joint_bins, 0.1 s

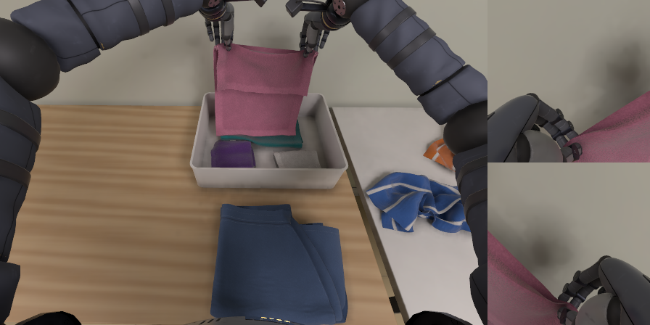R joints 82 30 -61 76 47 -73 35, 733 -176 1103, 21 0 -98, 98 8 20, 2, tips 16 43 122, 22 61 126, 4 60 126, -13 54 122, -27 55 109. L joints 102 15 -93 65 62 -63 53, 742 44 1119, 21 0 -98, -97 8 -21, 2, tips 19 -44 123, 21 -62 126, 4 -59 125, -13 -53 122, -28 -54 109. Torso joints 691. Base. Head 0 53. Camera 125 -1 1395, 61 0 -80, 0 -100 0

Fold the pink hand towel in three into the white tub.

129 129 129 131 130 123 129 0 128 128 128 128 128 128 128 128 128 128 128 128 128 128 128 130 129 129 131 129 125 128 0 128 128 128 128 128 128 128 128 128 128 128 128 128 128 128 128 128 128 128 128 128
